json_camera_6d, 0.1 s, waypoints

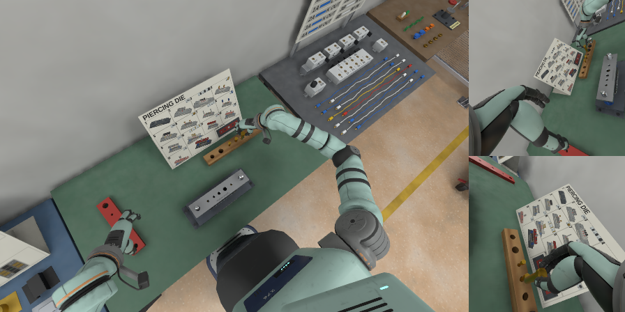R 39 -99 949, -9 34 93, -94 -33 3, 15, tips 12 26 105, 20 53 105, 5 53 105. L -257 199 561, -8 36 93, 11 93 -35, 67, tips 13 0 104, 20 -79 105, 5 -79 105. Base. Camera 1844, 8 -36 -93
{"right": {"position": [0.039, -0.099, 0.949], "rotation": [-0.323, 0.878, -0.353, -0.942, -0.333, 0.035], "gripper": 0.015, "thumb": [0.012, 0.026, 0.105], "index": [0.020, 0.053, 0.105], "middle": [0.005, 0.053, 0.105]}, "left": {"position": [-0.257, 0.199, 0.561], "rotation": [0.991, -0.075, 0.114, 0.111, 0.930, -0.349], "gripper": 0.067, "thumb": [0.013, 0.000, 0.104], "index": [0.020, -0.079, 0.105], "middle": [0.005, -0.079, 0.105]}, "base": [0.000, 0.000, 0.000]}

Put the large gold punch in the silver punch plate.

{"right": {"position": [0.030, -0.069, 0.915], "rotation": [-0.427, 0.832, -0.354, -0.900, -0.429, 0.079], "gripper": 0.001, "thumb": [0.013, 0.033, 0.103], "index": [0.019, 0.048, 0.104], "middle": [0.005, 0.049, 0.104]}, "left": {"position": [-0.258, 0.200, 0.562], "rotation": [0.991, -0.075, 0.114, 0.111, 0.931, -0.349], "gripper": 0.067, "thumb": [0.013, 0.001, 0.104], "index": [0.020, -0.080, 0.105], "middle": [0.005, -0.079, 0.105]}, "base": [0.000, 0.000, 0.000]}
